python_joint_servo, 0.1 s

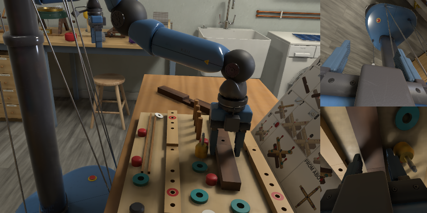R joints 56 18 65 0 -82 63, 337 -592 49, 0 0 -100, -88 48 0, 52. L joints -7 -46 141 0 -96 7, 166 205 175, 0 0 -100, 0 -100 0, 94. Torso joints 840. Base. Camera -57 -1063 438, 36 83 -42, 92 -39 3
right.servo_j([0.972, 0.307, 1.134, 0.002, -1.438, 1.099])
right.gripper.move(0.052)
left.servo_j([-0.124, -0.797, 2.466, 0.000, -1.669, 0.124])
left.gripper.move(0.094)
torso.move(0.840)
base.move(0.000, 0.000, 0.000)

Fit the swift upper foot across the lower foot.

right.gripper.move(0.012)
